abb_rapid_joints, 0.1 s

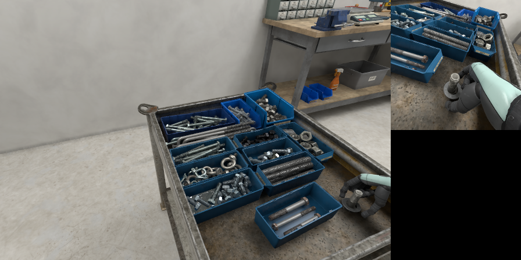R joints 31 66 35 96 -22 -7 6, 617 64 23, -1 42 -91, 100 3 0, 38, tips 15 9 125, 15 81 125, 7 43 74, -10 40 66, -21 39 60. Camera 404 643 589, 77 -26 -59, -33 -94 -1
MoveAbsJ [31.2,66.4,35.2,95.7,-22.5,-6.5,6.0], vmax, fine, tool0;
g_MoveTo 37.7;
Set_thumb [14.7,9.4,124.6];
Set_index [15.2,81.2,125.3];
Set_middle [6.6,43.0,73.7];
Set_ring [-10.2,40.1,66.2];
Set_little [-21.3,38.9,59.7];

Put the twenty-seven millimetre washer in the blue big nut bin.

MoveAbsJ [31.1,66.6,35.0,95.8,-22.5,-6.9,6.0], vmax, fine, tool0;
g_MoveTo 33.1;
Set_thumb [14.7,12.4,124.6];
Set_index [15.2,76.2,125.3];
Set_middle [6.6,43.0,73.5];
Set_ring [-10.2,40.2,66.2];
Set_little [-21.0,38.8,59.7];
